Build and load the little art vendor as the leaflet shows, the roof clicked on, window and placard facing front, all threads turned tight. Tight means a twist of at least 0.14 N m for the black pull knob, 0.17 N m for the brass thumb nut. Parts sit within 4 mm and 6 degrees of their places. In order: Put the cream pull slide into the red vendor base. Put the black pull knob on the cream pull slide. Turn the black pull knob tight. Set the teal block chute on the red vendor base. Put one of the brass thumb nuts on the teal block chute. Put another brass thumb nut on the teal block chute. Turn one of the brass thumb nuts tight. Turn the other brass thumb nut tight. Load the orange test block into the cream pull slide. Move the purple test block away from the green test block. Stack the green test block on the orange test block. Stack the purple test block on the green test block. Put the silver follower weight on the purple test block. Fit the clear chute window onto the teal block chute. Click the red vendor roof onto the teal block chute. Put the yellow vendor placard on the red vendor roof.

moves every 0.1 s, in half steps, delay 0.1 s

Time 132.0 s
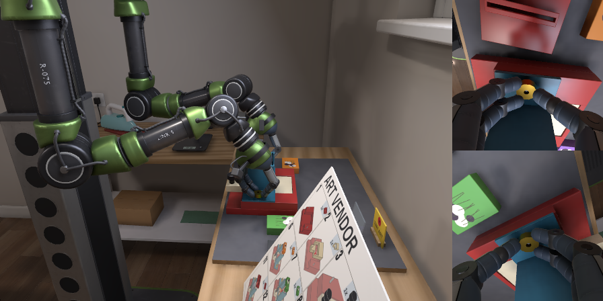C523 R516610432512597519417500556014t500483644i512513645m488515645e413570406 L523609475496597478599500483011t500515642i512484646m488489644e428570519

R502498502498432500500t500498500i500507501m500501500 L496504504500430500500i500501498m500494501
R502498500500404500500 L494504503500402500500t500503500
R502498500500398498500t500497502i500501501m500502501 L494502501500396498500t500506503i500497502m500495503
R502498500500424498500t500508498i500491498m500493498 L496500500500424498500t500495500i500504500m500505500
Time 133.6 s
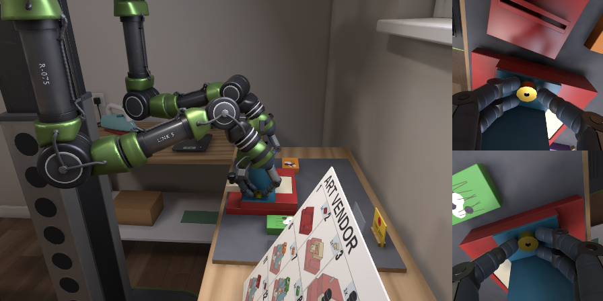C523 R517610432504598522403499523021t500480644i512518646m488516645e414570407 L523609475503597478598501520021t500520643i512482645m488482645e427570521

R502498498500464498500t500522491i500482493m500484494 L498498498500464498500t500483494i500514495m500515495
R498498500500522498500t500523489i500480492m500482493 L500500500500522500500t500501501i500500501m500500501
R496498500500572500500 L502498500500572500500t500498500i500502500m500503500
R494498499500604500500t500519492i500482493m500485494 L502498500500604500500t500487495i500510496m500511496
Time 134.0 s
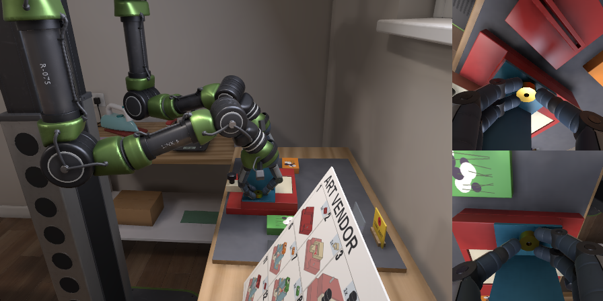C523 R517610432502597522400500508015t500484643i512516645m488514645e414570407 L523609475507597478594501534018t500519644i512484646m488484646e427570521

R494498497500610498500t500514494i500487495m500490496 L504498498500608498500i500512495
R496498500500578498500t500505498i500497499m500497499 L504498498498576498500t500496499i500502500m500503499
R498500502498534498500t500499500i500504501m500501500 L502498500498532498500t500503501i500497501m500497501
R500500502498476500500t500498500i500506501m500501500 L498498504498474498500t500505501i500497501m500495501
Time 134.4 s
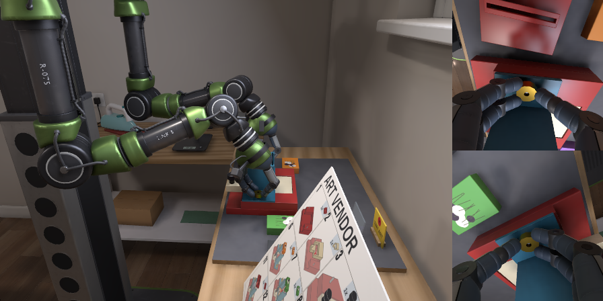C523 R516609432513597518419500559014t500483643i512513645m488516645e414570406 L523609474495597478598501480016t500517643i512484646m488486646e429570519

R502500504500430500500t500497500m500501500 L496500504500430500500
R502500502500402500500 L494500503500402500500i500499500
R504498500500398498500t500496502i500502501m500503501 L494498499500396498500t500498501i500500501m500501500
R502498498500426498500t500507499i500494499m500495499 L496498500500424498500t500498501
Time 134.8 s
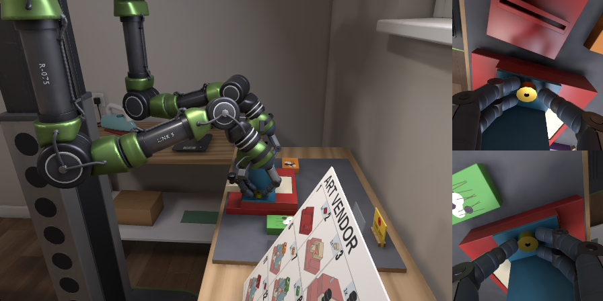C523 R516610432506598521405499531021t500480643i512518646m488517645e413570407 L523609475502597477599501511023t500522644i512483646m488481646e427570520

R500498498500464498500t500518493i500485495m500486495 L498498498500464498500t500498501
R498498500500522498500t500526487i500479491m500479491 L500500500500522500500t500499500i500502500m500502500
R496498500500572500500t500522489m500482493 L502500500500572500500t500493498i500507498m500506498
R494498499500604500500t500521490i500481492 L502500500500602500500t500489496i500510497m500510497
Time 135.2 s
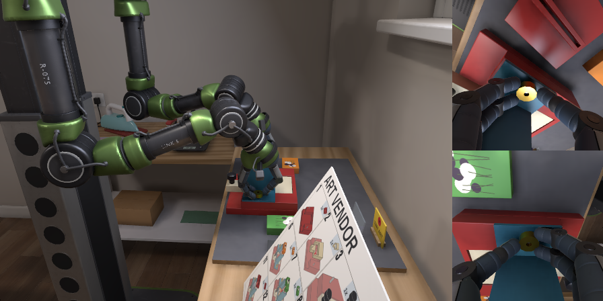C523 R517610432501597522400500503015t500483643i512516645m488515645e415570408 L523609475509597479592500539020t500520645i512483647m488483646e427570521

R494498499500608498500t500520491i500482493 L504500500498608498500t500488495i500510496
R496496500500580496500i500485494m500484493 L504498498498578498500t500489496i500509497m500509497
Rt500519492i500489496m500484494 Lt500491497i500508497m500506498
Rt500517493i500491497m500484494 Lt500493498i500508498m500505499
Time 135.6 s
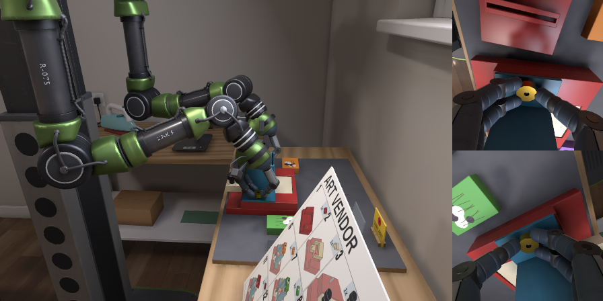C523 R516610432514597518419500559013t500484643i512511644m488515645e413570406 L523609474495597478598501480015t500517644i512484646m488486646e429570519

Rt500516494i500492498 Lt500494499m500504499
Rt500515494i500493498m500484494 Lt500495499i500508498
Rt500511496i500495498m500488496 Lt500496499i500506498m500502499
R502498504500500500500t500504499i500498499m500496499 Lt500499499i500502499m500501499
R502498504500492500500t500499500i500501500m500501500 L498500504500492500500t500501500i500499500m500499500
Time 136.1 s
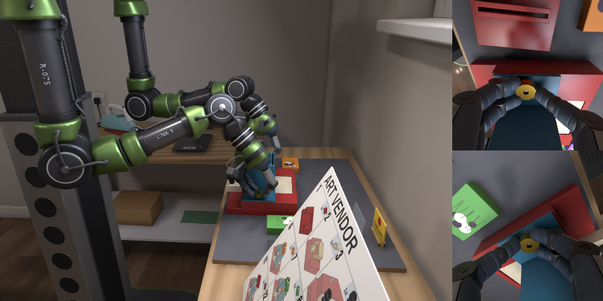C523 R516610431514597518421500561014t500483644i512512645m488516646e414570406 L523609474495597478597500477016t500517645i512483647m488486646e429570519

R502498504500462500500t500498500i500502500m500502500 L495500506500460500500t500502500i500498500m500498500
R501498506500428500500t500497500i500503500m500503500 L493500505500426500500t500503500i500497500m500497500
R503498506500402500500 L493500505500400500500t500504500i500496500m500496500
R504496504500398498500t500496502i500504502m500501501 L494500503500398498500t500499501i500501500m500499500
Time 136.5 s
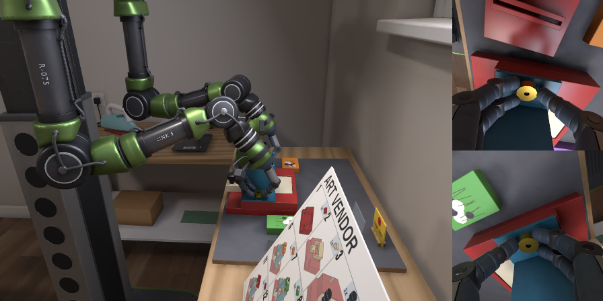C523 R516610432508598520408499539020t500480644i512514645m488519646e413570407 L523609475500597477600501503020t500520645i512482646m488484646e427570520

R504496502500424498500t500508498i500495499m500492498 L498498502500424498500t500494499i500505499m500505499
R502498500500464498500t500519493i500485495m500483494 L498498500500464498500t500484495i500513496m500513496
R498500500500522500500t500527487i500477491m500478491 L500498498500522500500t500479490i500517493m500519493
R496500498500572500500t500520491i500479492m500485494 L502498500500572500500t500486494i500510496m500514495
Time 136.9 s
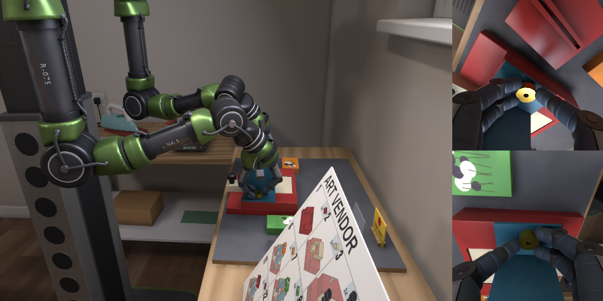C523 R517610433500598522400500500015t500484643i512517646m488514645e415570408 L523609475509597479591500542016t500517644i512486645m488484646e427570521

R494498497500604500500t500517492i500480492m500488495 L504498498500602500500t500489496i500506498m500512496
R494498497500610498500t500513495i500486495m500495498 L504498498500608498500t500492497i500503499m500508497
R494498497500578498500t500505498i500496499m500499500 L502498500500578498500t500498499i500502499m500502499
R498500500498534498500t500500499i500502500m500501500 L500498502498534498500t500501500i500501499m500498500
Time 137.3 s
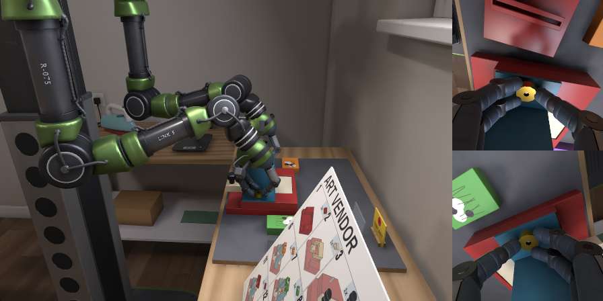C523 R517609432513597519418500557013t500484643i512515646m488512644e414570407 L523609475495597478599501483015t500517644i512484645m488486646e428570519

R500502502498474500500t500498500i500504500m500501500 L498498504498476498500t500502500i500501499m500496500
R500502502498430500500t500497500i500505500m500501499 L495500506500430500500t500503500i500500499m500494500
R500502502500402500500 L494500503500402500500t500503500
R502500500500398498500t500500501i500498500m500502502 L494498501500398498500t500503501i500496501m500499500
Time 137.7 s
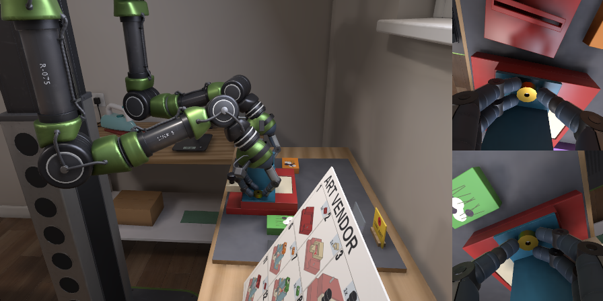C523 R517609433508598520408500539018t500481643i512519646m488513644e414570407 L523610475500597477600501504020t500520644i512484645m488482646e427570520

R502498498500424498500t500512496i500488496m500494499 L496496500500424496500t500492498i500504500m500508498
R500498498500464498500t500522491i500480493m500485495 L498498498500464498500t500480492i500513496m500517494
R498498498500522498500t500522490i500481492m500484493 L500498498500524500500t500499501i500498501m500499501
R496498498500572500500i500480492m500484493 L502498498500572502500t500494498i500503499m500506498
